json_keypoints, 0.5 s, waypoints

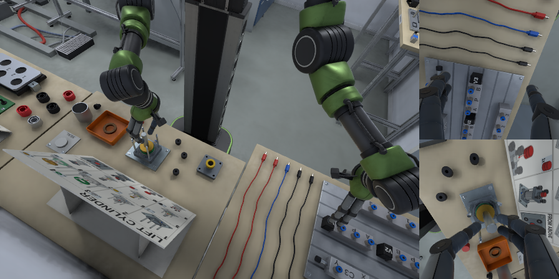R 466 -21 119, 18 -6 -98, 93 -31 19, 27, tips 0 -22 145, 12 21 147, -12 22 147. L 442 594 139, 0 0 -100, -100 0 0, 126, tips 0 75 145, 12 -74 147, -12 -74 147. Base. Camera 807 267 726, -56 -12 -82, -35 93 10
{"right": {"points": [444.8, -13.8, 236.9, 444.7, -14.1, 114.7, 488.1, -28.5, 123.6], "thumb": [0.0, -22.2, 145.4], "index": [11.5, 21.3, 147.0], "middle": [-11.5, 21.6, 146.9]}, "left": {"points": [442.1, 593.9, 259.4, 368.8, 593.6, 139.6, 514.9, 593.7, 139.3], "thumb": [0.0, 75.2, 145.4], "index": [11.5, -74.1, 146.5], "middle": [-11.5, -74.1, 146.5]}, "base": [0.0, 0.0, 0.000]}

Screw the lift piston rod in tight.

{"right": {"points": [445.9, -12.6, 235.3, 454.0, -15.7, 114.7, 480.9, -24.7, 120.3], "thumb": [0.0, -13.6, 145.4], "index": [11.5, 11.0, 147.1], "middle": [-11.5, 11.4, 147.0]}, "left": {"points": [442.4, 594.0, 259.3, 369.1, 593.7, 139.5, 515.2, 593.7, 139.2]}, "base": [0.2, 0.1, 0.000]}
